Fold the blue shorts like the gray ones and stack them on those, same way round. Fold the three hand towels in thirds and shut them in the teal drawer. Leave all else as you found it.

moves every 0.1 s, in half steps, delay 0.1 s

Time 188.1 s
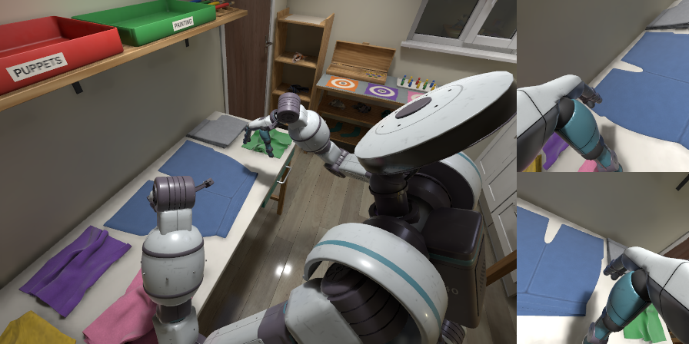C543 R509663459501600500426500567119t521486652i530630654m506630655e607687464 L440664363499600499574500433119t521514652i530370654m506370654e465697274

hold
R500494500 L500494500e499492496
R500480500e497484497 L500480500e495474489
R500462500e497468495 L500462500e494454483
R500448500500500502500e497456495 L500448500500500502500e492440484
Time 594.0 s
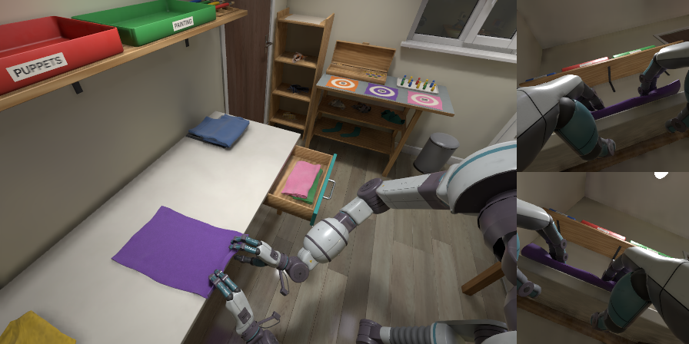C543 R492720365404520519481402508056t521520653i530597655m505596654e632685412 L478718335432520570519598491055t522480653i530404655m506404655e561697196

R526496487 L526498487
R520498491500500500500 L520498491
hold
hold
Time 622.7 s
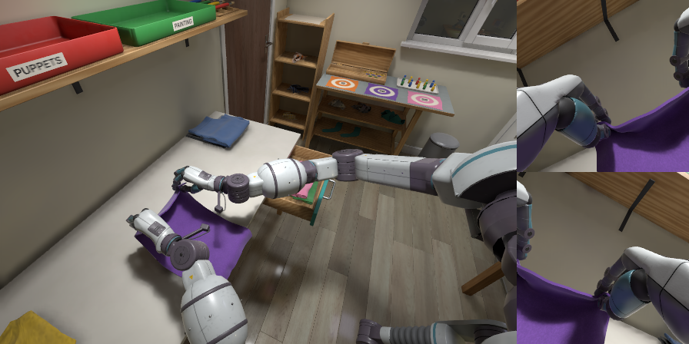C543 R431679411430568520438427528000t518550651i532564653m505567654e596657425 L410678364438568539563573473000t521453653i531434655m506439653e520681240

R489512505
hold
R502496500500500500500
hold
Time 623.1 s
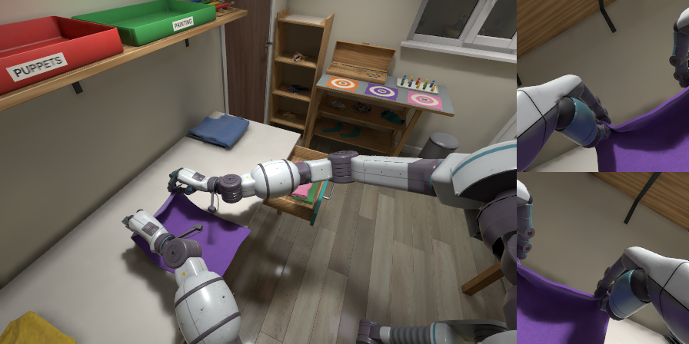C543 R427683413431570520436429529000t518550651i532564653m506567654e592656423 L406682366440570538564571472000t521453653i531434655m506439653e519679243

hold
hold
hold
hold
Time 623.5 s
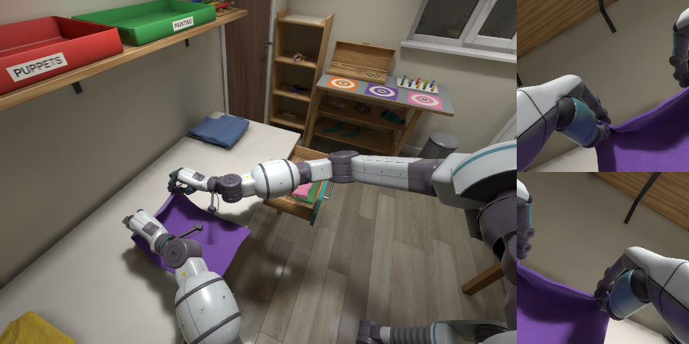C543 R426684413432570520436429529000t518550651i532564653m506567654e592656423 L406682366440570538565571472000t521453653i531434655m506439653e519679243

hold
R513502495 L511502495
R526502489e520498513 L524502490
R535502485 L535502485
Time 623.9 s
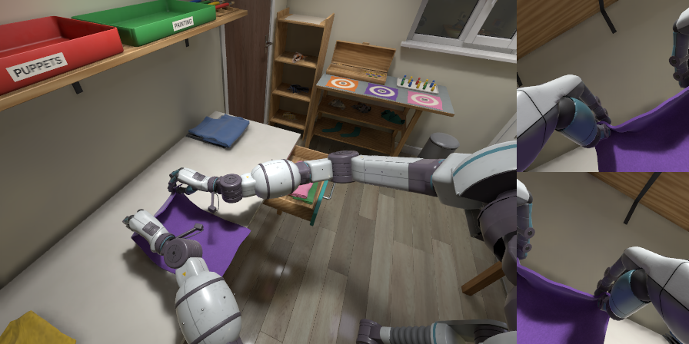C543 R427684412431570520436429529000t518550651i532564653m506567654e593657423 L406682366440570538564571472000t521453653i531434655m506439653e519679243

R537500484 L537500484
R541514481 L540514479
R545524480 L544524478
R548536477e538520505 L548536477e532526465
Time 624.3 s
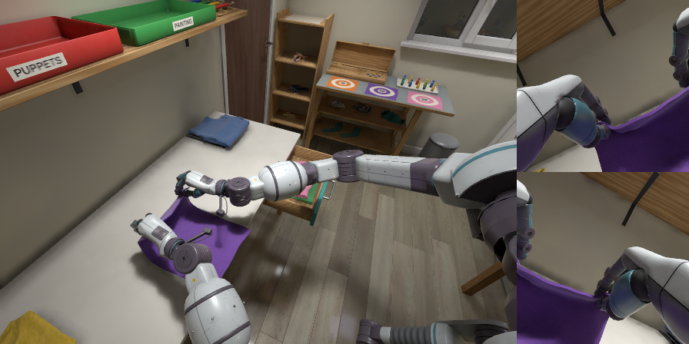C543 R436685408431570519436429529000t518550651i532564653m506567654e601659426 L415684362440570538564571472000t521453653i531434655m506439653e525685236

R548542477e538520503 L548542477
R545548476 L546548478
R544552478 L544550478
R541548481 L541550481
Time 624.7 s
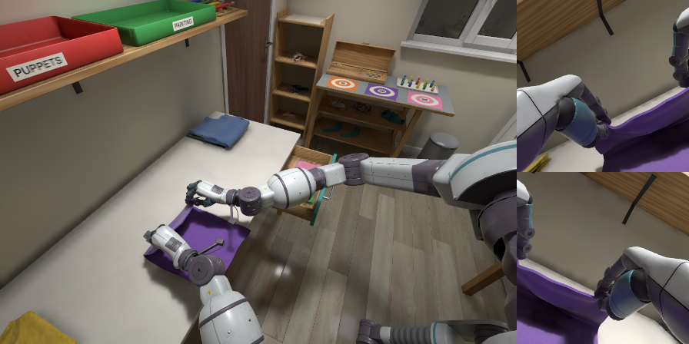C543 R446694403431570519436429529000t518550651i532564653m506567654e609665425 L425693357440570538564571472000t521453653i531434655m506439653e534691230

R535546485 L537546484
R530540486e524516496 L531540486
R526532487 L526532487
R520524491 L520526491
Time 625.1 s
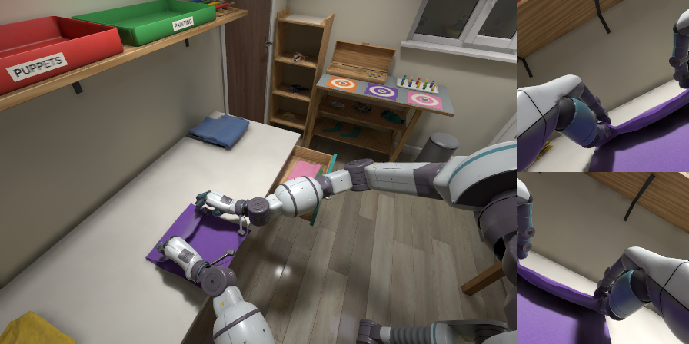C543 R453703400431570520436429529000t518550651i532564653m506567654e614669424 L433702354440570538564571472000t521453653i531434655m506439653e542696227

R518522491 L517520494
R509512496 L509512496
L504504499
R500502500
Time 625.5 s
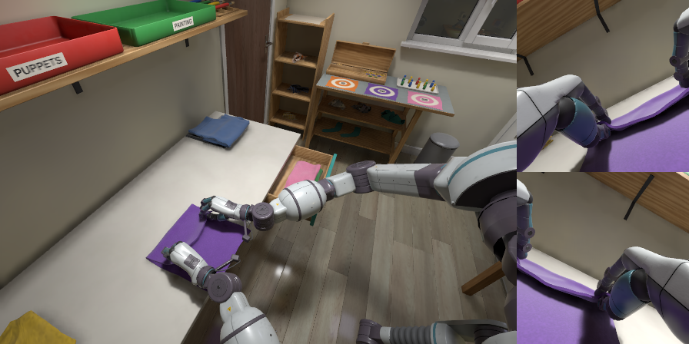C543 R456706399431570520436429529000t518550651i532564653m506567654e616670424 L436705352440570538564571472000t521453653i531434655m506439653e544697226

hold
hold
hold
R502500500 L504498499
L505500497
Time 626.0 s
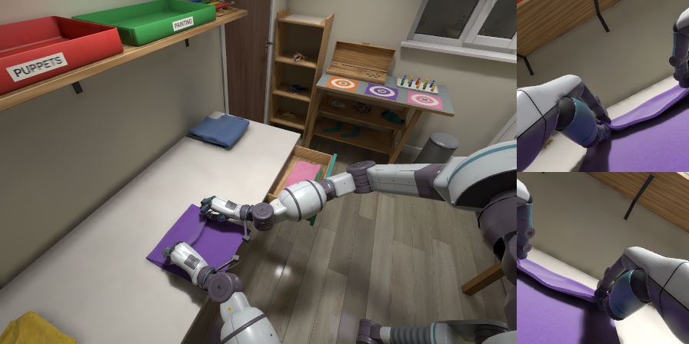C543 R457707399431570519436429529000t518550651i532564653m506567654e616670424 L436705352440570538564571472000t521453653i531434655m506439653e545697226

R504498499 L507500496
L505500497t505464484i497527488
R502498500t506523491i497486494m501491496 L504498499t503472489i498519491m501503497
R502498500t504508498i498497498m501498498 L500498500t501487496i498508496m500498500
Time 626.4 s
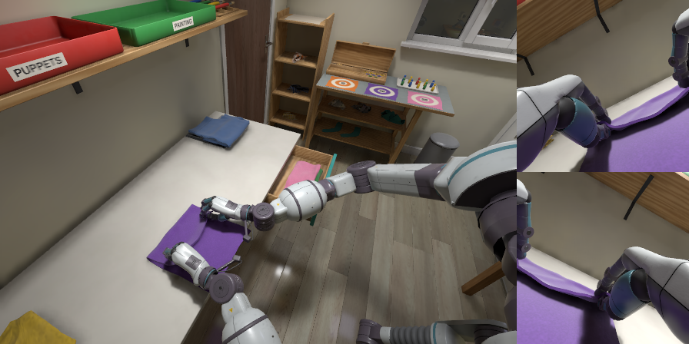C543 R457706398431570519436429529000t518550651i532564653m506567654e617670424 L437705352440570538564571472000t521453653i531434655m506439653e545698225

R502496500t503493502i498508501m500506500 L500496500t500501500i498496499m500490502
R500494500t504495502i498506501m500502500 L500492500t499500500i497499499m499494502
R500492500t504491502i498508501m500505500 L502492500t500504500i499497499m500492501e490494492
R502490500t502495501i499504500m500502500 L502490500t500503500m500497500e492494492
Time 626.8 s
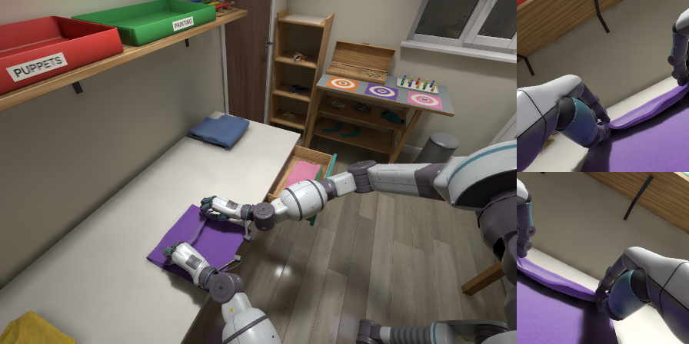C543 R457706398431570519436429529003t520547653i530570654m506571654e617670424 L437704352440570538564571472002t521453653i530430655m506431654e545697225

R507490496t500495500i500505500m500505500 L507492496t501506500i499495499m500495500
R515490494500500502500t500499500i501501500m500501500 L515490492502500501500t501503501i500497500m500499500
R527492491t500497500i501503500m500504500 L524490488t500504500i500495500m500496500
R534488487501500504500t500499500i500501500m500501500e525498510 L531488486501500504500t500502500i501498501m500498500
